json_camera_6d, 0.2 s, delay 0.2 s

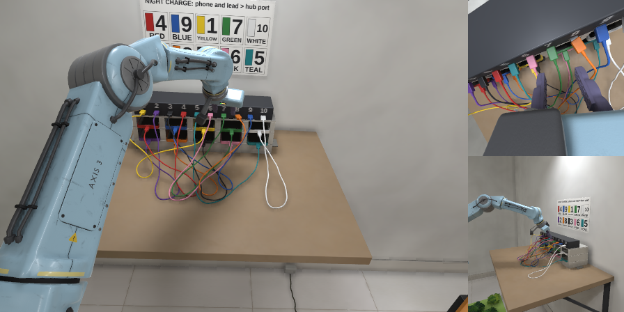R -49 -141 949, 2 39 92, 98 17 -9, 42. Camera 609, 5 -83 -56
{"arm": {"position": [-0.049, -0.141, 0.949], "rotation": [0.186, -0.905, 0.384, 0.982, 0.165, -0.087], "gripper": 0.042}}

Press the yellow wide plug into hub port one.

{"arm": {"position": [-0.076, -0.145, 0.932], "rotation": [0.574, -0.761, 0.304, 0.806, 0.457, -0.377], "gripper": 0.072}}
